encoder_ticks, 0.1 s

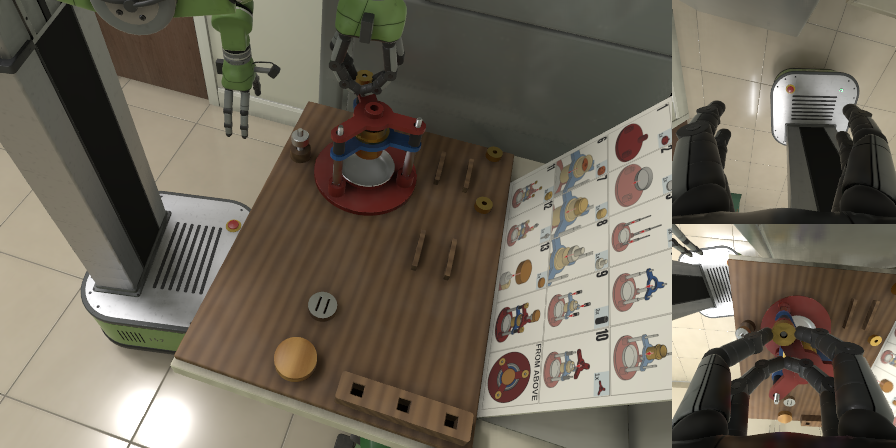R joints -13 -15 71 57 117 151 135, 482 -105 1030, 0 0 -100, 100 -9 0, 21, tips 18 -18 146, 18 19 146, -18 5 141, -18 -5 141. L joints -16 -30 3 93 158 78 -96, 208 161 696, 0 0 -100, 0 -100 0, 126, tips 18 74 147, 18 -74 147, -18 -74 147, -18 74 147. Torso joints 830. Base. Camera 483 -732 1526, -2 58 -81, 99 11 6
1900,1881,2861,2697,3381,3767,3587,21,18,-18,146,18,19,146,-18,5,141,-18,-5,141,1866,1702,2079,3112,3846,2933,956,126,18,74,147,18,-74,147,-18,-74,147,-18,74,147,830,0,0,2048

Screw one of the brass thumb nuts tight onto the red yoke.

1900,1882,2861,2698,3379,3771,3593,6,18,-10,143,18,7,141,-18,-2,138,-18,2,137,1866,1702,2079,3112,3846,2933,956,126,18,74,147,18,-74,147,-18,-74,147,-18,74,147,830,0,0,2048
